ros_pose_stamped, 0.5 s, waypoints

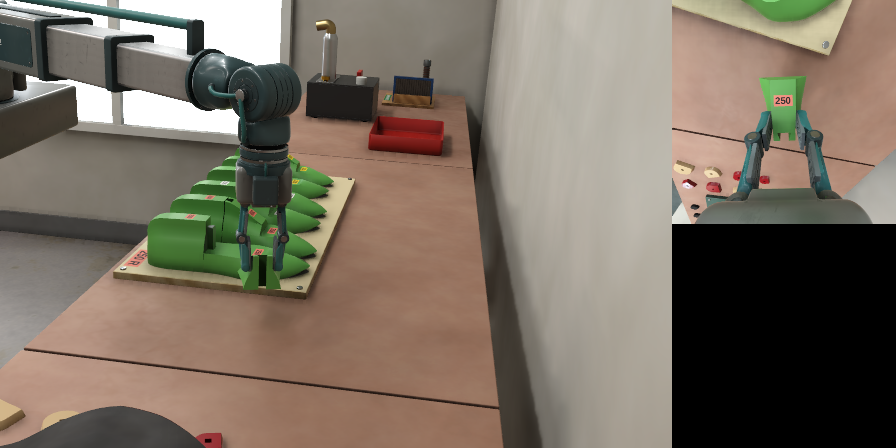R 694 -370 97, 0 0 -100, 96 30 0, 30. Camera 907 -1310 493, -11 94 -33, 99 14 5
pose: {position: {x: 0.6944, y: -0.3705, z: 0.0965}, orientation: {x: 0.594, y: 0.805, z: 0.000, w: 0.002}}
gripper: {position: 0.0300}

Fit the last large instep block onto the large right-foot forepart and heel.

pose: {position: {x: 0.6609, y: -0.3235, z: 0.1253}, orientation: {x: 0.816, y: 0.578, z: -0.001, w: 0.003}}
gripper: {position: 0.0000}
